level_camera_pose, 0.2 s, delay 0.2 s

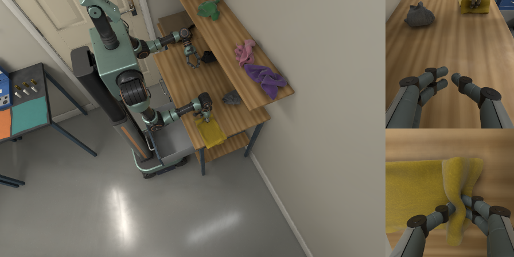R 3 1314 709, 0 100 0, -42 0 91, 5, tips 0 2 143, 12 23 146, -12 25 146. L -58 1247 1118, 31 69 -65, -92 6 -38, 5, tips 0 11 145, 12 -11 146, -12 -10 147. Base. Camera 2148, -6 90 44, 100 6 0
R501828427500600500458500591005t500500500i500500500m500500500 L485812529531569435408506462005t500500500i500500500m500500500 B500500500

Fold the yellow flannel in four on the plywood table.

R501825426498600503458497591000t500516490i500484495m500488497
